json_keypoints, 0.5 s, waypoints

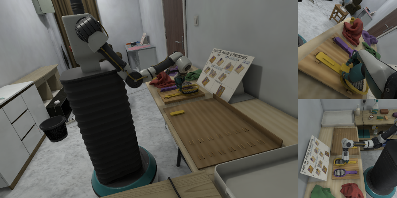R 504 -155 70, 8 -1 -100, 15 99 0, 12, tips 16 29 124, 16 66 125, 6 45 62, -10 43 56, -22 42 51. Base. Camera -29 -1102 525, 27 86 -42, 92 -36 -14
{"arm": {"points": [494.6, -153.5, 190.1, 501.5, -170.5, 70.5, 506.1, -139.3, 70.5], "thumb": [16.4, 29.0, 124.4], "index": [15.7, 66.4, 125.4], "middle": [6.5, 44.8, 62.5], "ring": [-9.8, 42.7, 56.2], "little": [-21.7, 41.7, 51.4]}, "base": [0.0, 0.0, 0.000]}

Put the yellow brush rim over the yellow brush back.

{"arm": {"points": [493.6, -155.2, 177.5, 502.0, -166.4, 57.9, 504.8, -146.6, 57.9], "thumb": [18.1, 45.4, 119.9], "index": [17.0, 49.6, 119.5], "middle": [6.5, 44.8, 62.4], "ring": [-9.9, 42.2, 55.9], "little": [-21.0, 40.8, 52.0]}, "base": [0.0, -0.3, 0.000]}
